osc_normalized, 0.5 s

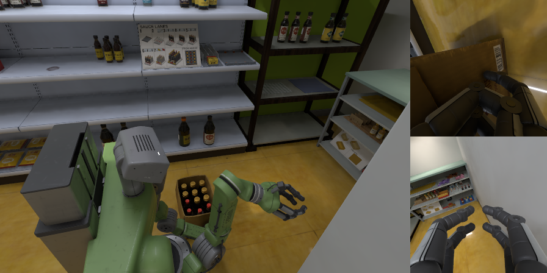R 537 -139 887, 90 -22 -37, -30 -93 -21, 13, tips 18 -14 147, 18 15 146, -18 15 146, -18 -15 146. L 369 299 110, 0 73 -69, -26 -66 -70, 0, tips 19 15 140, 18 15 52, -18 10 48, -18 -14 102. Base. Camera 121 -486 1489, 21 77 -60, 97 -25 3

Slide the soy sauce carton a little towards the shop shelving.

[0.000, 0.000, 0.000, 0.000, 0.000, 0.000, 0.79, 0.000, 0.000, 0.000, 0.000, 0.000, 0.000, 0.000, 0.000, 0.000, 0.000, 0.000, 0.000, 0.000, 0.084, 0.000, 0.000, 0.000, 0.000, 1.00, -0.007, -0.009, -0.003, 0.000, 0.000, 0.006, 0.000, 0.000, 0.000, 0.000, 0.006, 0.003, 0.000, 0.000, 0.000]
